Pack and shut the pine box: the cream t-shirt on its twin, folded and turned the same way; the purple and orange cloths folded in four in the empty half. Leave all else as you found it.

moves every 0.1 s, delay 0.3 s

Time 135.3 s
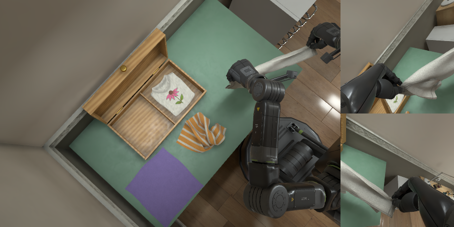C580 R630753360500600500458500591000t515540625i522551626m504548626r488547621l472549609e708715377 L564753329500600500542500409000t514463625i521448626m502449626r488453622l472451609e569711228

hold
hold
hold
hold
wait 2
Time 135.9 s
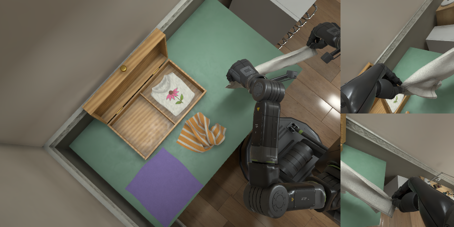C580 R630753360500600500458500591000t515541625i522552626m504548626r488547621l472549609e708715377 L564753329500600500542500409000t514463625i521448626m502449626r488453622l472451609e569711228

R500504497 L500503497
R499508495 L498507495
R497511496 L497511496
R496511499 L496512499
R496513504 L496513504
R496513509 L496513509
R496514513 L496513513
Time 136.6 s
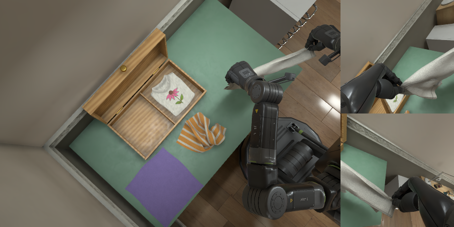C580 R629756359501600500458500591000t515541625i522552626m504548626r488547621l472549609e707716377 L563757328500600500542500409000t514463625i521448626m502449626r488453622l472451609e568713227

R495514514 L495514514
R495515514 L494515514e499503514
R495515515 L494515514
R494516516 L494515515
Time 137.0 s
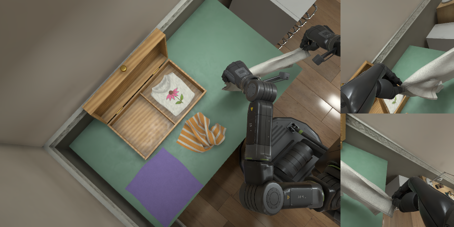C580 R627762362501600500458501591000t515541625i522551626m504548626r488547621l472549609e706720379 L561763331501600500542500409000t514463625i521448626m502449626r488453622l472451609e567716231

R494516516e501508504 L494516516
R493516517 L493516517
R493516517 L493516517
R493517517 L493516517
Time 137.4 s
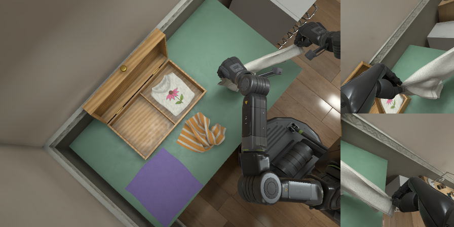C580 R624769369501600500458501591000t515541625i522551626m504548626r488547621l472549609e706724381 L558769338501600500542499409000t514463625i521448626m502449626r488453622l472451609e566717237

R493516517 L493516517
R493516517 L492516517
R493516517 L492516517
R493517517 L493516517e502509520
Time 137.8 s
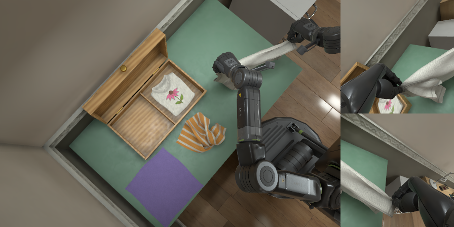C580 R621776376501600500458501591000t515541625i522551626m504548626r488547621l472549609e705728383 L555776345501600500542499409000t514463625i521448626m502449626r488453622l472451609e566721245

R493516517 L493516516
R494515516 L493515516
R494514516 L493514515
R494514515e495507501 L494514515
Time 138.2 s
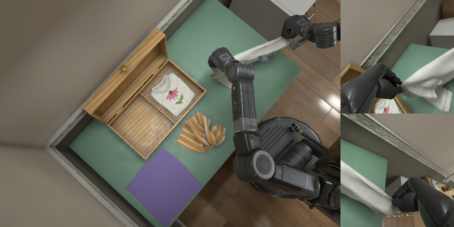C580 R617783383501600500458501591000t515541625i522551626m504548626r488547621l472549609e704733384 L551783352501600500542499409000t514463625i521448626m502449626r488453622l472451609e566725252

R494514514e496506501 L494514514
R494512513e496507501 L494513513
R495511512e495508501 L494512512
R495509511e497507501 L495509511
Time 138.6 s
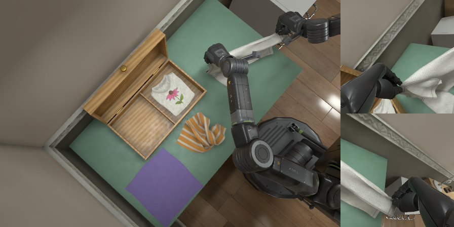C580 R614790389501600500458501591000t515541625i522551626m504548626r488547621l472549609e702736385 L548790358501600500542499409000t514463625i521448626m502449626r488453622l472451609e566731259

R496511510e496508501 L496511510
R496510509t505537480e497507501 L496509509
R497507508e496504500 L496506508
R498504504 L498504504
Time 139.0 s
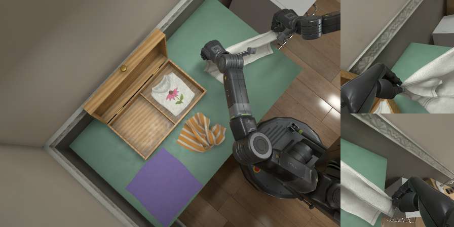C580 R612794395500600500457501590000t515541625i522551626m504548626r488547621l472549609e701739385 L546795363501600500542500409000t514463625i521448626m502449626r488453622l472451609e568735265

R500500501 L500500501501499501500
hold
hold
hold
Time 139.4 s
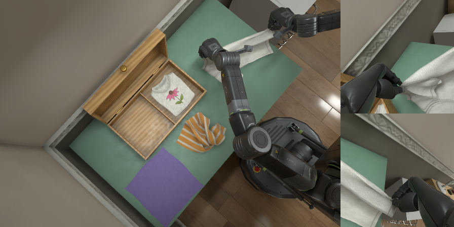C580 R610797398500600500458500591000t515541625i522551626m504548626r488547621l472549609e700740385 L544798367501600500542500409000t514463625i521448626m502449626r488453622l472451609e568737267

hold
hold
R500498499 L500498498
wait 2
R500499499
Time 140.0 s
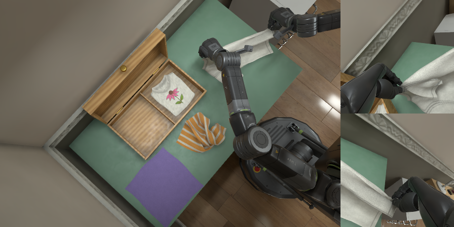C580 R611797397500600500458500591000t515541625i522551626m504548626r488547621l472549609e700740385 L545798366500600500543500410000t514463625i521448626m502449626r488453622l472451609e568737267

hold
L500499499
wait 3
R501498499501500500500 L501499498
R502498496504500501500 L502497495503500501500
R504497493506500503500 L503496491506500503500
R505495489508500504500 L505495488508500504500
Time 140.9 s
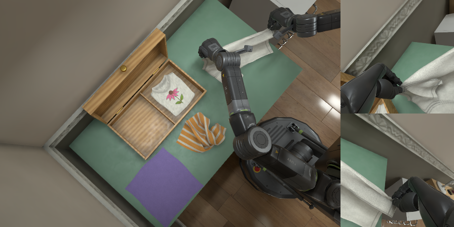C580 R610797397500600500458500591000t515541625i522551626m504548626r488547621l472549609e700740385 L544798366500600500543500410000t514463625i521448626m502449626r488453622l472451609e568737267

R505494488510500505500 L506496487510500504500
R505495487511499505500 L507496486511500505500
R506497488511500505500 L507497485511500505500e490499475
R507499487512500505500e498499499 L507499485512500505500e487506473
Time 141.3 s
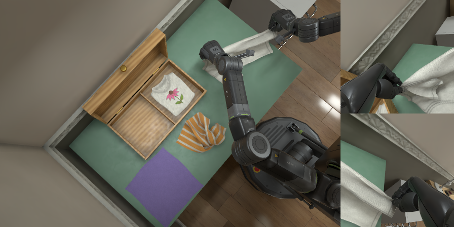C580 R611796395496600509458491590000t515541625i522551626m504548626r488547621l472549609e702739385 L546796364496600509543510410000t514463625i521447626m502449626r488453622l472451609e566733259

R507501486513500505500 L506501486512500505500
R506500485513500506500 L507501486513500506500
R507503485513500506500 L508503485513500506500
R507503486513500506500 L507502486513500506500m503513493
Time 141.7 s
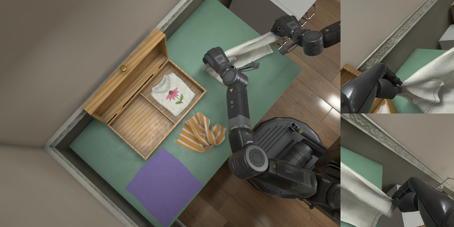C580 R614796391489596525459473587000t515541625i522551626m504548626r488547621l472549609e702739385 L548796359489596524542527413000t514462625i521447626m502449626r488453622l472451609e562734248

R506503486513500505500 L506502487513500506500
R506504487512500505500 L505504488513500506500
R505504488512500505500e486506498 L505505488512500506500
R506505490511500505500e487506498 L505505489511500505500
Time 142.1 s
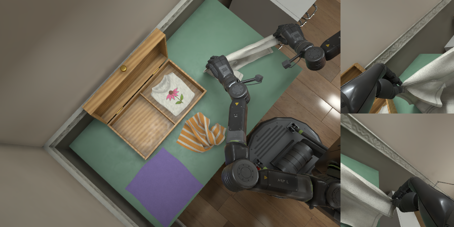C580 R616796386481589541462455580000t515541625i522551626m504548626r488547621l472549609e699741385 L550797354481589540538545419000t514462625i521447626m501449626r488453621l472451609e557746238

R505505491510500505500e486507497 L505504491511500505500i497525488
R505505492509500504500 L504504492510500505500
R504503493508500503500 L504503493508500504500t506459479
R503502495505500502500 L502502495505500502500
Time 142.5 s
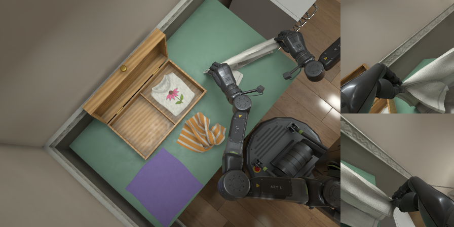C580 R617798382474580554466440572000t515541625i522551626m504548626r488547621l472549609e694744384 L552799350474580554535560428000t514462625i521447626m501449626r488453621l472451609e556758230

hold
hold
hold
hold
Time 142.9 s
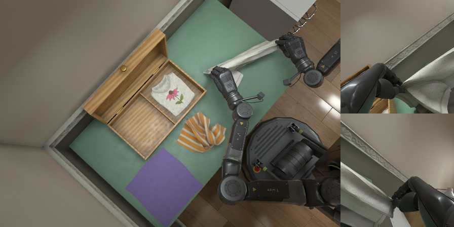C580 R618799380471573561468432566000t515541625i522551626m504548626r488547621l472549609e690746383 L553800348471573562532568434000t514462625i522447626m501449626r488453621l472451609e556764227

hold
R502499500
L502498500
R502499501
hold
R501499500 L501499500
hold
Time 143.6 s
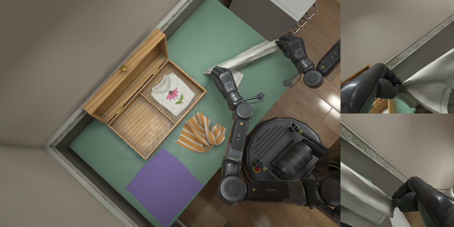C580 R618799380471574561468432566000t515541625i522551626m504548626r488547621l472549609e691746383 L553800348471573562532568434000t514462625i522447626m501449626r488453621l472451609e556764227

R501499500
R500499503 L499499503
R498499507 L498499507
R497500510 L497499510
R496500511 L496499511
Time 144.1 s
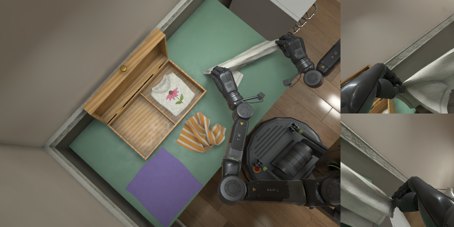C580 R618799381471574561468432566000t515541625i522551626m504548626r488547621l472549609e691746384 L553800349471573562532568434000t514462625i522447626m501449626r488453621l472451609e556764228

R496499512e502497500 L495499511
R495499512 L495499512
R495499513 L495499513e501499514
R495500513 L495500513e501498514
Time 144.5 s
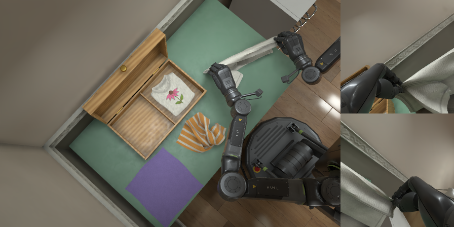C580 R616800385471574561468432566000t515541625i522551626m504548626r488547621l472549609e692746384 L551800353471573562532568434000t514462625i522447626m501449626r488453621l472451609e556764232

R496503512 L495503512
R497506510 L496506510
R498509507 L498509507
R499510502 L500510502
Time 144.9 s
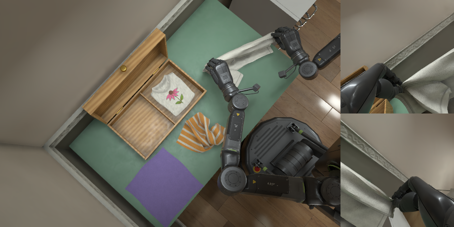C580 R614800390471574561468432566000t515541624i522551626m504548626r488547621l472549609e693746384 L548801358471573562532568434000t514462625i522447626m501449626r488453621l472451609e557764236

R503507495 L503506495
R506502488e496501499 L506501488
R508498484e495499498 L507497484
R508497483 L507498483
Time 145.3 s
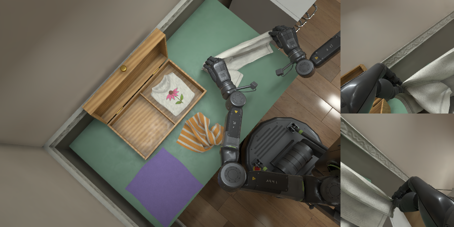C580 R613805392471574561468432566000t515541624i522551626m504548626r488547621l472549609e693749384 L548805360471573561532568434000t514462625i522447626m501449626r488453621l472451609e557767238

R507499484 L507499484
R507501485 L507501485
R507503487 L507502487
R507504487 L507504487
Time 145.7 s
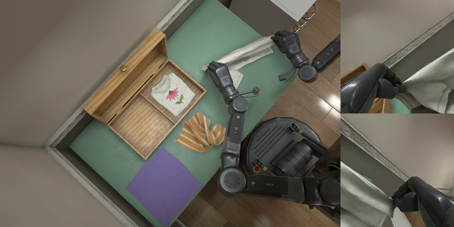C580 R616804385471573561468432566000t515541624i522551626m504548626r488547621l472549609e691749384 L551804353471573562532568434000t514462625i522447626m501449626r488453621l472451609e557767232

R506504489 L507504488e500501492
R505504489 L505504489e500500492
R505504490 L505503491e500501493
R505504491 L504503492e500502494
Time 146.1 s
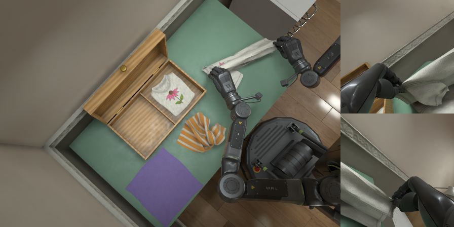C580 R619806380471573561468432566000t515541624i522551626m504548626r488547621l472549609e690751383 L553806348471573562532568434000t514462625i522447626m501449626r488453621l472451609e557768228

L503501494
R502499498
hold
hold
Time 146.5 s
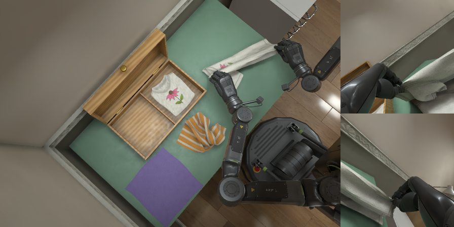C580 R620808377471574561468432566000t515541624i522551626m504548626r488547621l472549609e688753383 L554808345471573562532568434000t514462625i522447626m501449626r488453621l472451609e557768225

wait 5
R501500499 L502499500
R502504497e495501498 L502503498
R503508495 L503508495
R504511493 L504512492
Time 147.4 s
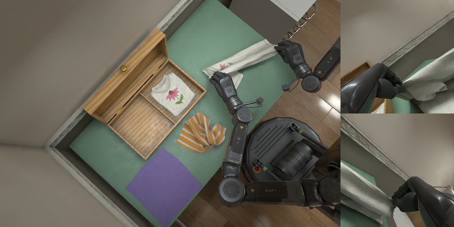C580 R620807377471574561468432566000t515542624i522551626m504548626r488547621l472549609e688753383 L554808345471573562532568434000t514462625i522447626m501449626r488453621l472451609e557768225

R505513492 L505512492
R506514490 L505513491
R506514489e488509494 L505513489
R506514487e470486485 L506514487
